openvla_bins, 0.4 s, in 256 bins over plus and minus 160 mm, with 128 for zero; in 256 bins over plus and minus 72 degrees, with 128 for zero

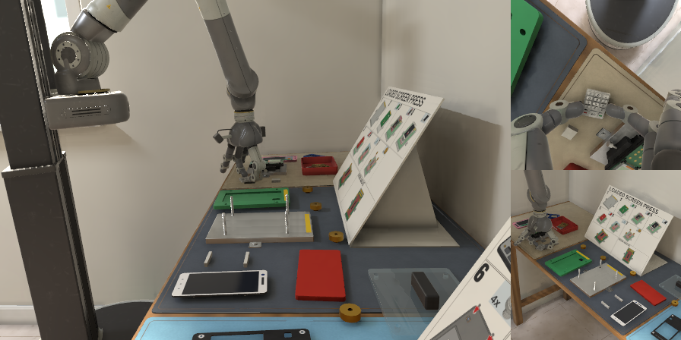R -20 25 1165, 6 97 25, -48 -19 86, 33, tips 0 -31 159, 30 121 160, 0 26 160, -30 124 157. Camera 326, -6 -97 -25

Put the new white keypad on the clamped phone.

128 128 128 128 128 128 60 128 121 130 128 124 131 128 128 127 128 125 130
